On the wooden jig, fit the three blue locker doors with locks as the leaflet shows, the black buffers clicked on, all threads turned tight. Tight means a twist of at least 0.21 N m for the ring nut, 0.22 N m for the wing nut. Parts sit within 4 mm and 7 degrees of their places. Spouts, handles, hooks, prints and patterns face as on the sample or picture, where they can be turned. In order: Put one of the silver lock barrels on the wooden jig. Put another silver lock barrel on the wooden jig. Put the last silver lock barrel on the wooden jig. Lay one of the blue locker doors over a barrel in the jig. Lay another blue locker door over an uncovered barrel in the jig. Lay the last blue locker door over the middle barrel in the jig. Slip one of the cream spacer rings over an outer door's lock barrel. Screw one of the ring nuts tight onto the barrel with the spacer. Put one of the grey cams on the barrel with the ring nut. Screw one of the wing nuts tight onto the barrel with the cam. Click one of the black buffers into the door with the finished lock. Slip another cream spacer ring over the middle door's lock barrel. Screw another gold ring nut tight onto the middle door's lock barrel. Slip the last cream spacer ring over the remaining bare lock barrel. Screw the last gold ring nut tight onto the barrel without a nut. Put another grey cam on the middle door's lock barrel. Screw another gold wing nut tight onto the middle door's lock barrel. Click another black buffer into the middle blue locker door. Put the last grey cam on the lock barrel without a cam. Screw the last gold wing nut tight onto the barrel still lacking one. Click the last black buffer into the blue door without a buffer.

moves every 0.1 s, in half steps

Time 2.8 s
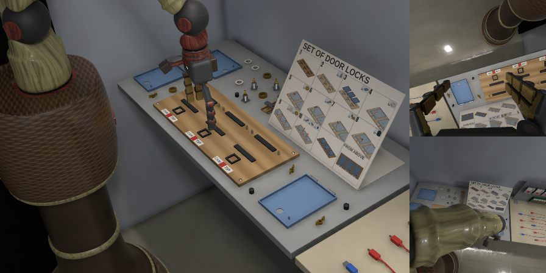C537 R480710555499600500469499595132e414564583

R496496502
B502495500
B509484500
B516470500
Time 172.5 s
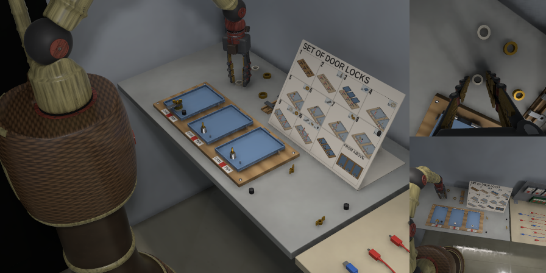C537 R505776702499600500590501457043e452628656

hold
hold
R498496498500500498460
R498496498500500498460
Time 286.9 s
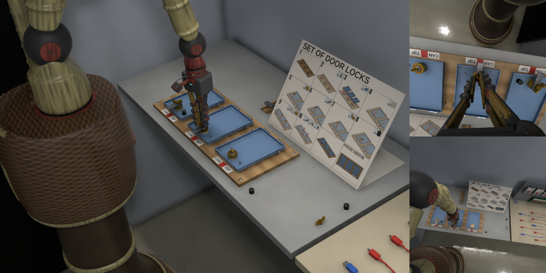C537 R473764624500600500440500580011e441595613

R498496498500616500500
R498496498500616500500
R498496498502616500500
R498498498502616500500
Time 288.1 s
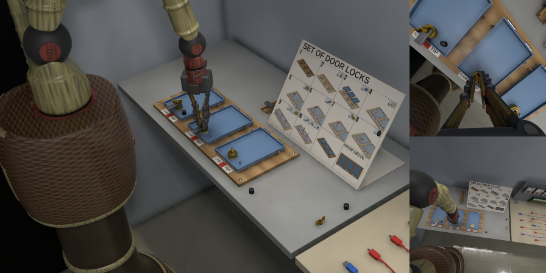C537 R472764624499600500596501471011e442595613

R500498498500616498500
R500498498502608500529
R500498498502570500500
R498498498500528500500
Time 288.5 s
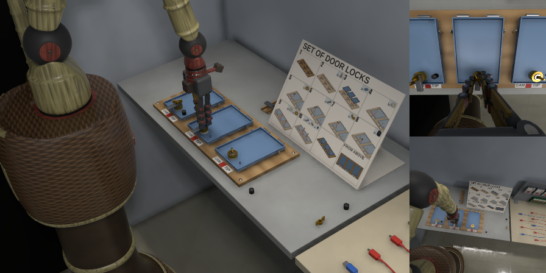C537 R472764625499600500554501416021e442596613

R498496498
hold
hold
hold
hold
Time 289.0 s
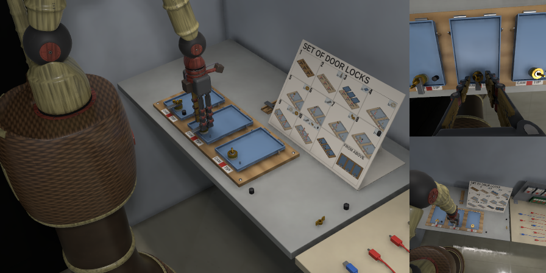C537 R472764625499600500552500414040e442595613

R500496498500452500500
R500496498500406500500
R500496498500386500500
R498498496500386500500
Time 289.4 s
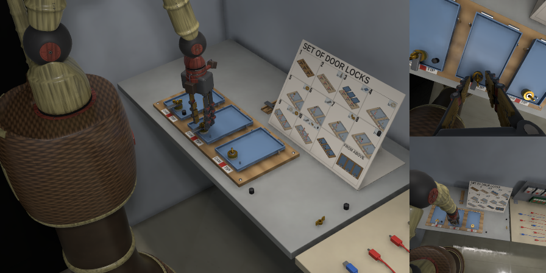C537 R472764625499600500588500453040e442595613

R498498496500384500500
R498498496500384500500
R500496498500384500500
R500496498500384500500
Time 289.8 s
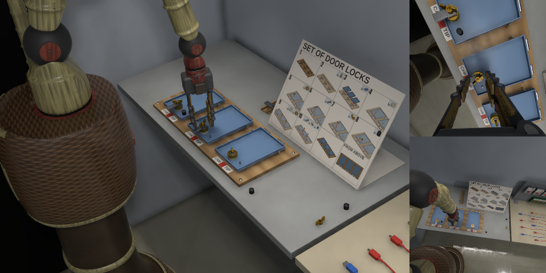C537 R472764624500600499594501534040e442595613

R498498498500384500500
R498498498500384500500
R498498498500384500500
R500496498500384500500
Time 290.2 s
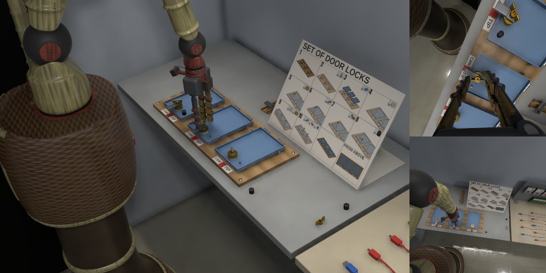C537 R472764625500600500538500593040e442595614

R500496496500386500500
R500496496500386500500
R498498498500384500500
R500498498500384500500
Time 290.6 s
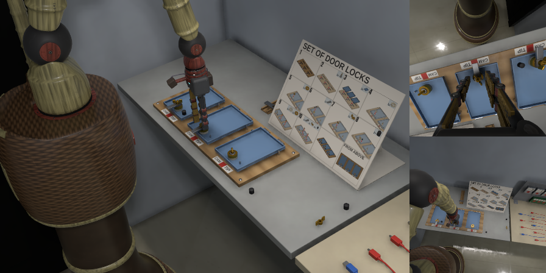C537 R472764624500600500457500590040e442595613

R500496498500384500500
R500496498500384500500
R498496498500384500500
R498498498500384500500
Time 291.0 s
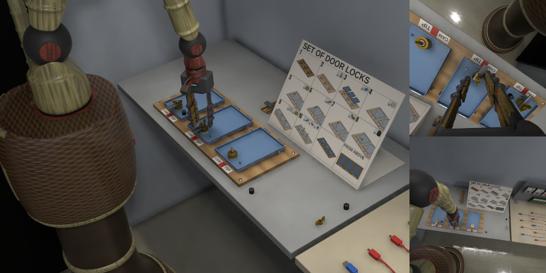C537 R472764624499600500404499528040e442595613

R500498498500384500500
R500498498500384498500
R500496498500386498500
R498496498500386500500
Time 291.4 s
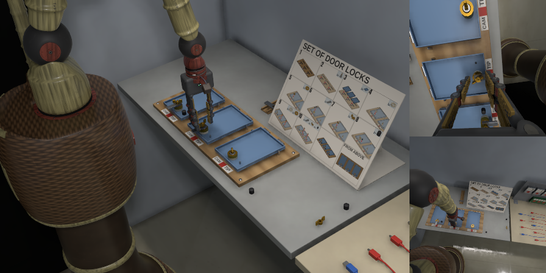C537 R472764624500600500415500447040e442595614

R498496498500384500500
R498498498500384500467
R500498498500384500500
R500496498500392500460
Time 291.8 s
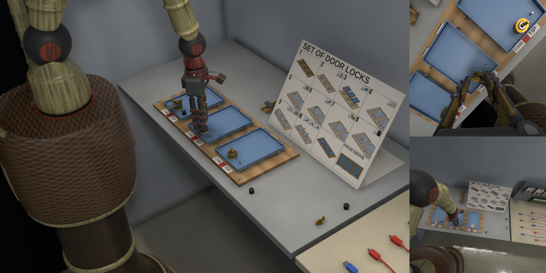C537 R472764625500600500482500402040e442595614

R500496498500430500500
hold
hold
hold
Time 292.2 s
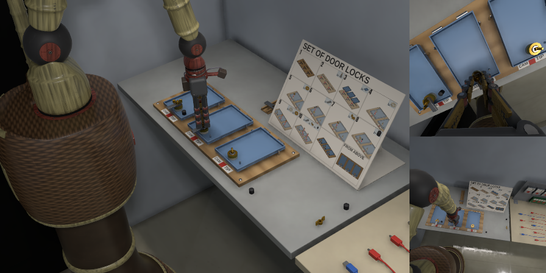C537 R472764624499600499513500401016e442595614

hold
hold
hold
hold
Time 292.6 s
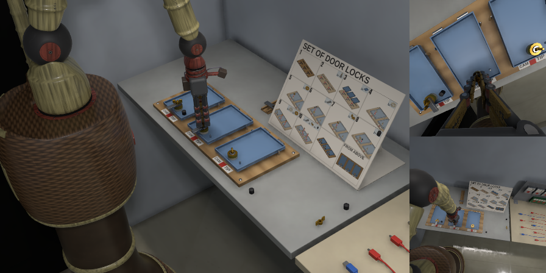C537 R472764625499600500513500401011e442595614

hold
R498496496500508500500
R500496498500546500500
R500496498500588500500
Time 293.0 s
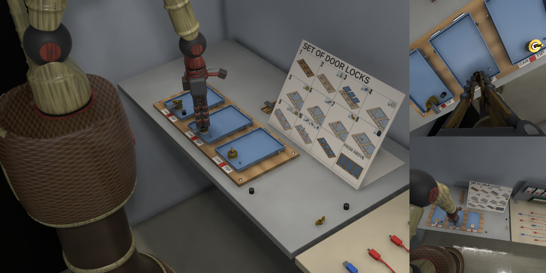C537 R472764625499600500500500400011e442595614

R500496498500610498500
R500496498500616498500
R500496498502616500500
R500496498502616500500
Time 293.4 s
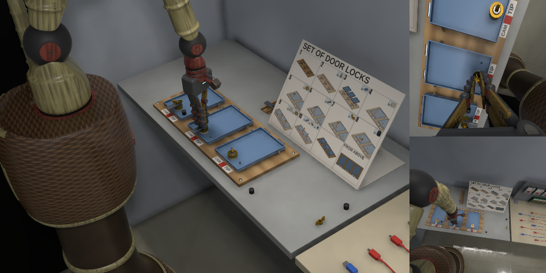C537 R472764625500600500435499424011e442595613

R500496496500616500500
R498496496500616500500
R498496496500616500500
R498496496500616500500
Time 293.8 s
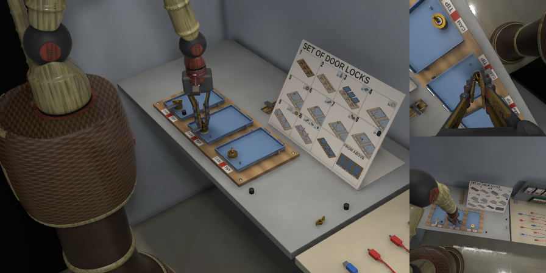C537 R473764624500600500400500508011e442595613

R498496498500616500500
R498496498500616500500
R498496498500616500500
R498498496502616500500
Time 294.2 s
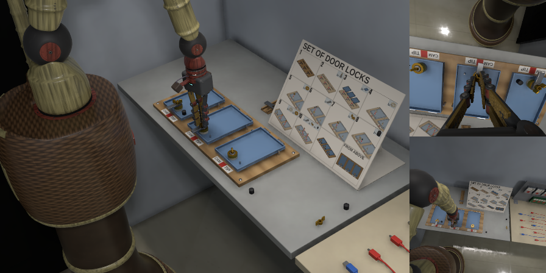C537 R472764624499600500439500579011e442595614

R498498496502616500500
R498498498500616500500
R498498498500616500500
R498498498500616500500
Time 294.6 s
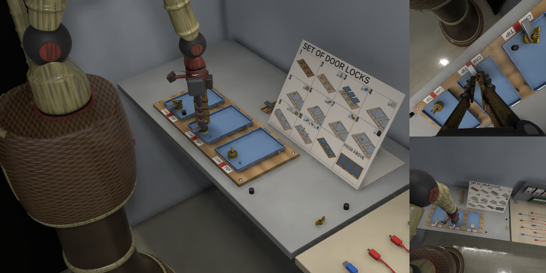C537 R472764624499600500518500598011e443595613

R498498498500616500500
R498498498500616498500
R498498498500616498500
R498498498500616500500
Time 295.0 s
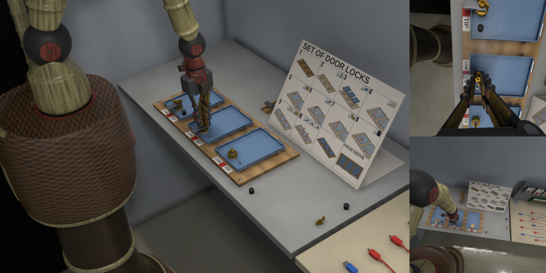C537 R472764624500600500585501552011e442595614

R500498498502616500500
R500498498500616498500
R500498498500616500500
R500498498500616500525
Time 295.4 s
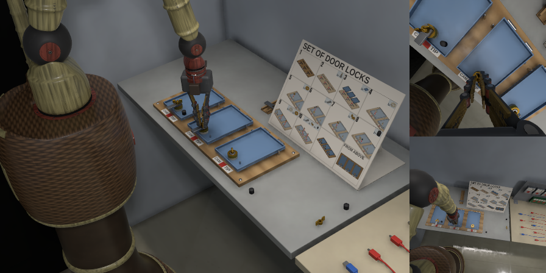C537 R472764624499600500596501471011e442595613

R500498498500616498500
R500498498500608498529
R500498498500570500500
R500498498500528500500
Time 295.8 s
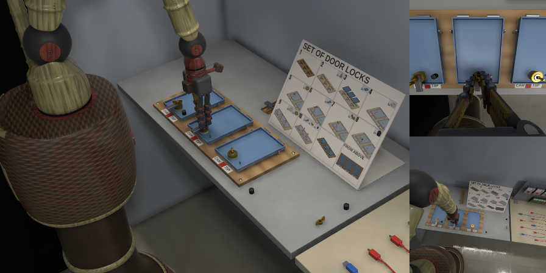C537 R472764625499600500554500416017e442596614

hold
hold
hold
hold
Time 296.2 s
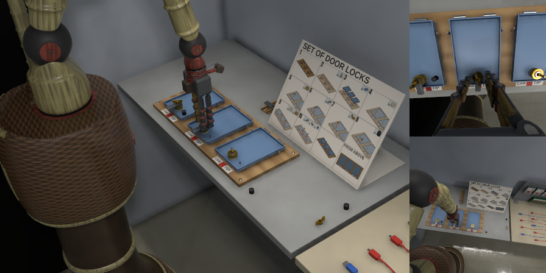C537 R472765625500600500552500415040e442596614

R498496498
hold
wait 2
R500498496500454500500
R500498496500408500500
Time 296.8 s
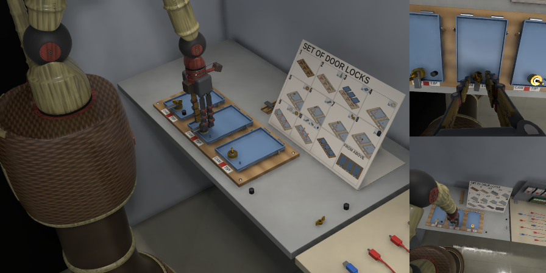C537 R472764624500600500569500428040e442595614

R500496498500386500500
R498496498500384500500
R498496498500384500500
R498498496500384500500
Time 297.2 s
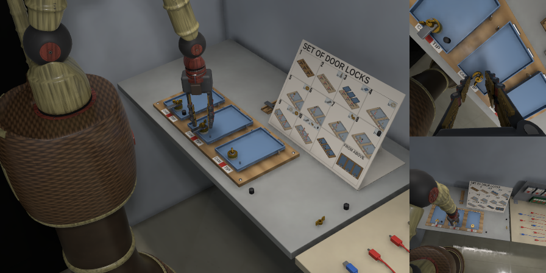C537 R472764625500600500600500503040e442595614

R500498498500384500500
R500496498500384500500
R500496498500384500500
R500496496500384500500
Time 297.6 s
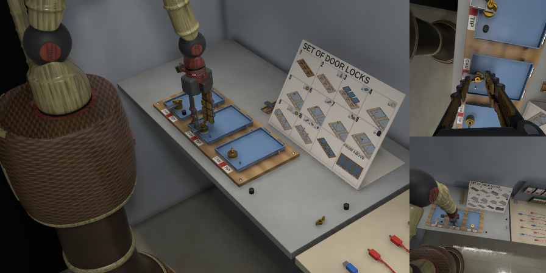C537 R472764624500600500564501576040e442595614

R500498498500384500500
R500498498500384500500
R498498498500384500500
R498496498500386500500
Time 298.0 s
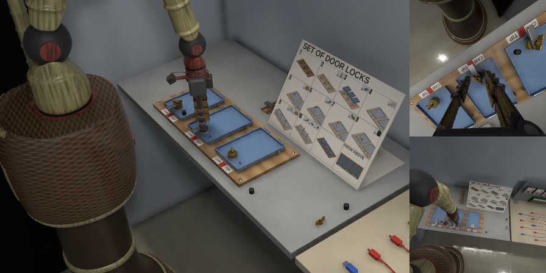C537 R472764624500600500486500599040e443595614

R498496498500386500500
R500496498500384500500
R500498496500384500500
R500498498500384500500
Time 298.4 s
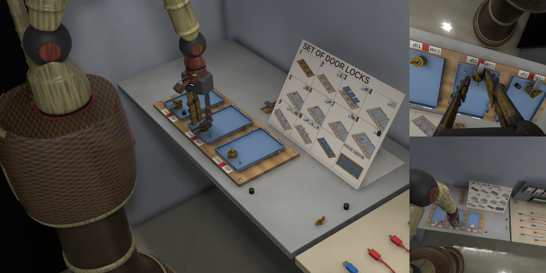C537 R472764624500600500417500556040e443595614

R498498498500384500500
R498498498500384500500
R498498496500384498500
R498496498500384498500
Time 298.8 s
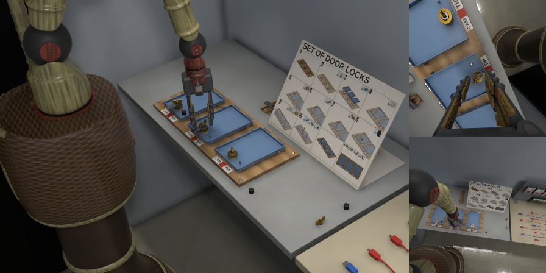C537 R472765624500600500403500476040e443595614

R498496498500386500500
R500496498500386500500
R500498498500384500500
R500498498500384500467
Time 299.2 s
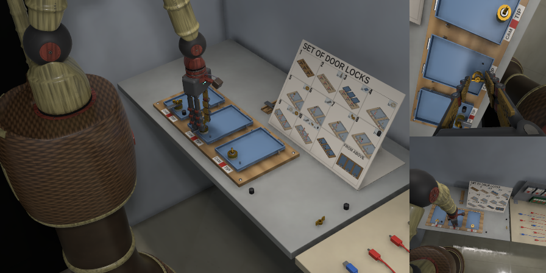C537 R472764624500600500453500412040e443595614

R498496498500384500500
R498496498500392500460
R498496498500430500500
hold
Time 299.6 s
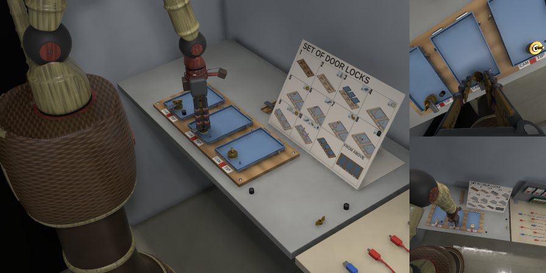C537 R472764625499600500513500401029e442595614

hold
hold
hold
hold
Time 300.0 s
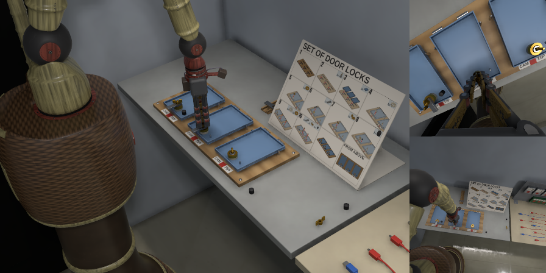C537 R472764625499600500513500401012e443595614

hold
hold
hold
R500496496500508498500
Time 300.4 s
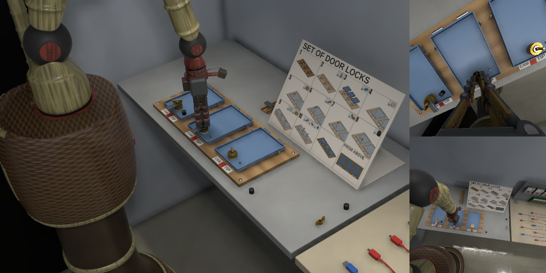C537 R472764625499600500512500401011e443595614

R500496498500546498500
R500496498500588500500
R500496498500610500500
R500496498500616500500
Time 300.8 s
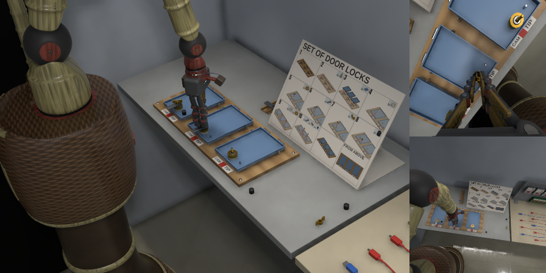C537 R472764625499600500452499412011e442595614

R500496498500616500500
R500496496500616500500
R500496496500616500500
R500496496500616500500
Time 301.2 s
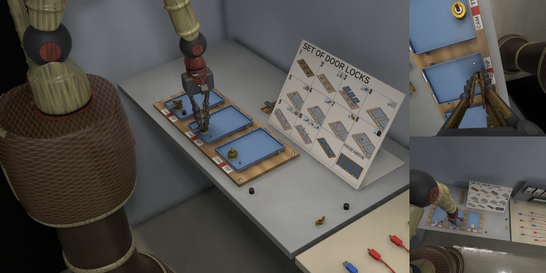C537 R473764625499600500406499467011e442596614

R498496496500616500500
R498496496500616498500
R498498496500616500500
R498498496502616500500
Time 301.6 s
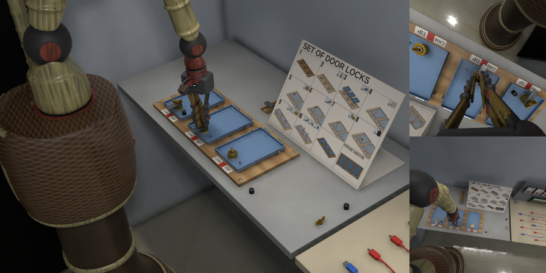C537 R473765624499600500418500557011e442596614

R498498496502616500500
R498498496500616500500
R498498498500616500500
R496498498500616500500
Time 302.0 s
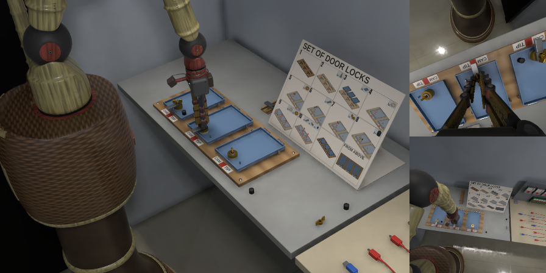C537 R473765624500600499487500599011e442596613

R496498498502616500500
R496498498502616500500
R498498498500616500500
R498498498500616500500
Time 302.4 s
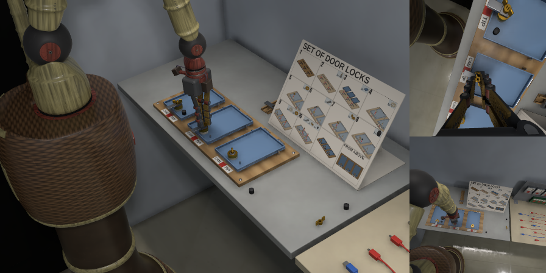C537 R472765624499600499565501576011e442596614

R498498498502616500500
R498498500502616500500
R498498500500616500500
R498498500500616498500
